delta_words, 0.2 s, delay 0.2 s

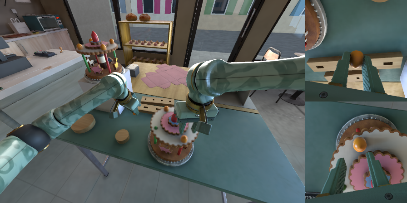R 126 334 228, 0 100 2, -100 0 -7, 35. L -91 403 383, 21 94 28, -81 1 59, 21. Base. Head 0 41. Camera 538, 0 66 75, 100 0 0

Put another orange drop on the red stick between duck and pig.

R right 46 up 4 away 80 tipaway 4 ccw 6 open 3 L right 26 up 71 near 30 cw 9 close 2 B500500500
